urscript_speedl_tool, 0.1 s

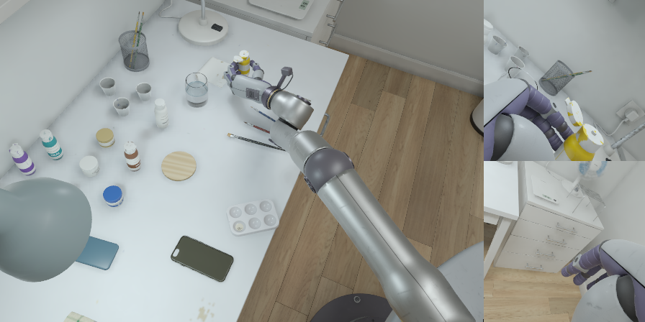R 856 669 849, 0 100 0, -54 0 84, 106, tips 16 -12 136, 28 115 137, 6 116 138, -18 116 134. L 60 839 904, -7 21 98, 99 -7 9, 29, tips 16 -26 137, 24 -71 138, 5 -70 138, -13 -66 134. Camera 946, 6 83 56, 100 -7 0

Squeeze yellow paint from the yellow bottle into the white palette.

speedl(in_tool([0.000, 0.000, 0.000, 0.00, 0.00, 0.00]), a=5) # right
rq_move(0) # right
set_thumb([0.000, 0.000, 0.000]) # right
set_index([0.000, 0.000, 0.000]) # right
set_middle([0.000, 0.000, 0.000]) # right
set_ring([0.000, 0.000, 0.000]) # right
speedl(in_tool([0.068, 0.011, -0.177, 0.18, 0.72, -0.58]), a=5) # left
rq_move(221) # left
set_thumb([0.000, 0.000, 0.000]) # left
set_index([0.000, 0.000, 0.000]) # left
set_middle([0.000, 0.000, 0.000]) # left
set_ring([0.000, 0.000, 0.000]) # left
